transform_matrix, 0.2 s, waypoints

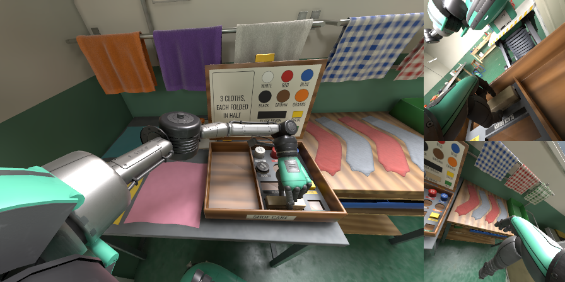R 404 -377 339, 0 0 -100, 100 0 0, 96, tips 15 -12 123, 21 106 124, 4 106 125, -13 107 122, -28 104 102. L 408 -58 40, -25 -18 -95, 88 37 -30, 22, tips 15 -22 124, 14 -72 124, 7 -45 62, -10 -43 56, -22 -42 51. Base. Head 26 35. Camera 138 38 491, 65 36 -67, 43 -90 -6
right matrix: 0.000 1.000 0.000 0.404 1.000 0.000 0.000 -0.377 0.000 0.000 -1.000 0.339; gripper: 0.096; thumb: 0.015 -0.012 0.123; index: 0.021 0.106 0.124; middle: 0.004 0.106 0.125; ring: -0.013 0.107 0.122; little: -0.028 0.104 0.102
left matrix: -0.402 0.880 -0.253 0.408 0.913 0.366 -0.180 -0.058 -0.066 -0.304 -0.950 0.040; gripper: 0.022; thumb: 0.015 -0.022 0.124; index: 0.014 -0.072 0.124; middle: 0.007 -0.045 0.062; ring: -0.010 -0.043 0.056; little: -0.022 -0.042 0.051
base: 0.000 0.000 0.000
head: 0.451 0.619

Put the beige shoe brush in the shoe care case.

left matrix: -0.402 0.879 -0.255 0.408 0.913 0.365 -0.181 -0.058 -0.066 -0.306 -0.950 0.039; gripper: 0.025; thumb: 0.015 -0.019 0.124; index: 0.014 -0.071 0.124; ring: -0.011 -0.043 0.056; little: -0.022 -0.042 0.050
